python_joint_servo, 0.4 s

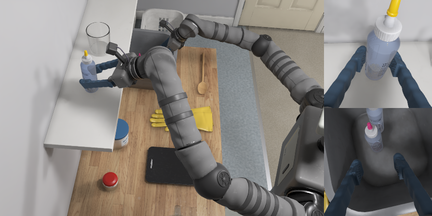R joints 86 49 -71 73 -130 85 -10, 752 -379 173, 55 9 -83, 15 -99 0, 58. L joints 122 16 -84 54 -140 91 16, 780 151 547, 86 7 -51, 8 -100 0, 41. Camera 367 724 1317, 18 -57 -80, -93 -36 5
right.servo_j([1.509, 0.849, -1.243, 1.269, -2.269, 1.482, -0.180])
right.gripper.move(0.058)
left.servo_j([2.138, 0.281, -1.472, 0.944, -2.444, 1.582, 0.277])
left.gripper.move(0.041)

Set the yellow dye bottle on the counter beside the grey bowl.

right.servo_j([1.509, 0.849, -1.243, 1.270, -2.270, 1.483, -0.179])
left.servo_j([2.162, 0.341, -1.413, 1.286, -2.391, 1.640, 0.362])
left.gripper.move(0.035)
